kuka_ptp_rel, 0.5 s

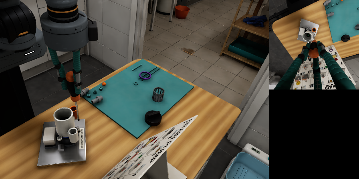R joints -24 21 1 119 -19 72 -41, 458 83 261, -1 2 -100, -40 92 2, 31. Torso joints 777. Base. Camera 880 -180 672, -47 60 -65, 74 67 8

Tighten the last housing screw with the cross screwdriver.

PTP_REL {A1 -0.15, A2 0.25, A3 0.77, A4 1.38, A5 0.90, A6 -2.63, A7 0.72}
GRIP(18.3)
